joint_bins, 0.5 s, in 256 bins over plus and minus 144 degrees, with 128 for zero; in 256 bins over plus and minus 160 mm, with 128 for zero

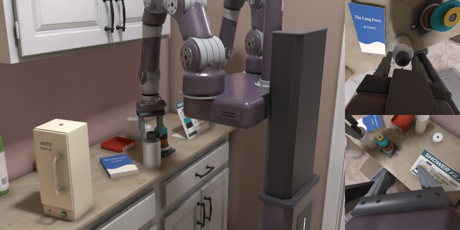R joints 31 2 63 98 71 35 30, 372 -232 208, 32 44 -84, 80 -60 0, 77. L joints -21 29 42 97 0 11 -12, 363 73 125, -1 0 -100, -53 -85 0, 56. Torso joints 891. Base. Camera -566 1116 614, 60 -75 -29, -79 -62 -1

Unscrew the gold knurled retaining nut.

128 128 128 128 128 128 128 208 128 127 128 129 128 129 124 153 128 128 128 128
